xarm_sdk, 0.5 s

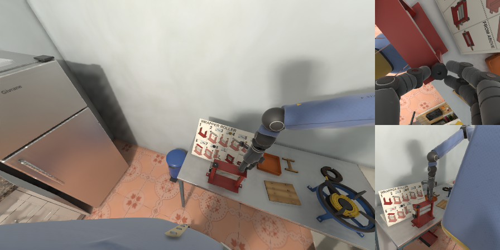R 571 -144 209, -1 -1 -100, 83 -56 0, 25, tips 0 -24 176, 15 24 178, -15 24 178. Camera 133 26 878, 66 28 -70, 38 -92 0
arm.set_servo_cartesian([570.8, -143.6, 208.9, -180.0, 0.5, 55.6])
arm.set_gripper_position(142)
arm.move_thumb(0.0, -24.0, 176.4)
arm.move_index(15.2, 24.2, 177.7)
arm.move_middle(-15.2, 23.7, 177.8)

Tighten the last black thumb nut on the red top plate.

arm.set_servo_cartesian([570.7, -143.6, 208.9, -179.8, 0.3, 60.4])
arm.set_gripper_position(34)
arm.move_thumb(0.0, -9.6, 171.5)
arm.move_index(15.2, 13.7, 174.7)
arm.move_middle(-15.2, 12.7, 174.9)
